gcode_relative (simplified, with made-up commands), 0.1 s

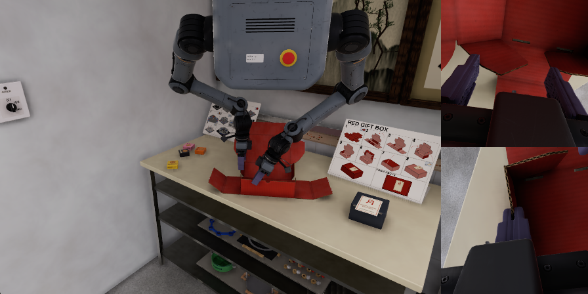R 185 32 875, 0 47 -88, 100 -1 0, 3. L 319 104 900, 3 0 -100, -100 1 -3, 90. Base. Camera -976 5 1533, 91 14 -39, 15 -99 -2

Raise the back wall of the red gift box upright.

T1 G91 G1 X0.0 Y0.0 Z0.0 A0.0 B0.0 C0.0 S0.3
T2 G91 G1 X-10.5 Y0.1 Z-1.5 A0.0 B0.0 C0.0 S89.6
